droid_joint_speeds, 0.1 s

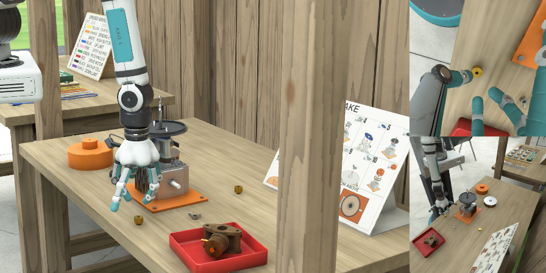R joints 35 43 127 1 9 -13, 367 -217 815, 0 0 -100, 92 -39 0, 33, tips 0 -25 147, 113 -37 129, 15 20 147, -14 20 147, -112 -37 129. Torso joints 762. Base. Camera 31 -1671 1395, 32 91 -28, 94 -33 0

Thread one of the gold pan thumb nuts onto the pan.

[0.01, 0.33, -0.15, 0.02, -0.18, -0.03, 0.79, 0.000, 0.000, 0.000, 0.000, 0.000, 0.000, 0.000, 0.000, 0.000, 0.000, 0.000, 0.000, 0.000, 0.000, 0.000, 0.000, 0.000, 0.000, 0.00]
